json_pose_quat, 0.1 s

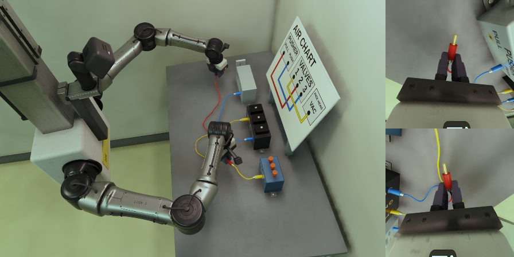R 558 -128 92, 7 -12 -99, -84 -54 1, 12. L 647 369 85, 11 8 -99, 58 -81 0, 12. Base. Camera 449 -696 1141, 0 58 -81, 98 -17 -12
{"right": {"position": [0.558, -0.128, 0.092], "rotation": [0.037, 0.876, -0.477, 0.059], "gripper": 0.012}, "left": {"position": [0.647, 0.369, 0.085], "rotation": [0.022, -0.950, -0.306, -0.065], "gripper": 0.012}, "base": [0.000, 0.000, 0.000]}

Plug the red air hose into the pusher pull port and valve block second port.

{"right": {"position": [0.566, -0.094, 0.091], "rotation": [0.028, 0.913, -0.402, 0.065], "gripper": 0.000}, "left": {"position": [0.648, 0.362, 0.081], "rotation": [0.017, -0.968, -0.243, -0.066], "gripper": 0.000}}
